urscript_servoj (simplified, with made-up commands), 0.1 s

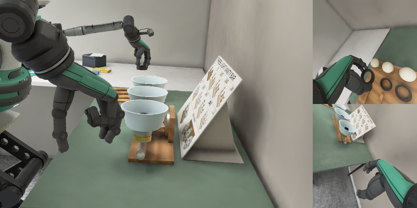R joints 111 100 -73 104 116 -83 -35, 424 -441 233, 1 -1 -100, 74 67 0, 62, tips 14 8 124, 23 85 125, 6 85 126, -10 40 66, -22 39 60. L joints 132 98 -108 96 56 -82 59, 458 637 142, 0 0 -100, -48 -88 0, 43, tips 15 -15 124, 24 -74 126, 6 -73 125, -10 -41 58, -21 -40 52. Torso joints 157. Base. Camera 534 -945 457, 0 95 -30, 100 2 6
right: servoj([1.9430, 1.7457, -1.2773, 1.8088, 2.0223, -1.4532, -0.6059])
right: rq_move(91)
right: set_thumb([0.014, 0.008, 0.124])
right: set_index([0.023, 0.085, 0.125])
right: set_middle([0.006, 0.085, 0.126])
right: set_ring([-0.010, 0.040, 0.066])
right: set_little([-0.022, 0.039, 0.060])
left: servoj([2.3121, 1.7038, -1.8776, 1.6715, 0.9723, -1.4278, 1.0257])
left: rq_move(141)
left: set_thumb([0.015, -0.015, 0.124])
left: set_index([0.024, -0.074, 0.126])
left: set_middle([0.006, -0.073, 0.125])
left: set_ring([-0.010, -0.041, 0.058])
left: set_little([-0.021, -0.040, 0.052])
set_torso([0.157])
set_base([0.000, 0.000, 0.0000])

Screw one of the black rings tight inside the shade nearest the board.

right: set_thumb([0.015, 0.008, 0.124])
right: set_ring([-0.010, 0.041, 0.065])
right: set_little([-0.021, 0.039, 0.060])
left: servoj([2.3084, 1.6659, -1.8274, 1.7888, 0.9843, -1.5535, 1.1259])
left: rq_move(179)
left: set_thumb([0.017, -0.038, 0.120])
left: set_index([0.022, -0.061, 0.123])
left: set_middle([0.006, -0.062, 0.122])
left: set_ring([-0.010, -0.042, 0.056])
left: set_little([-0.021, -0.041, 0.051])
set_base([0.000, 0.000, -0.0001])
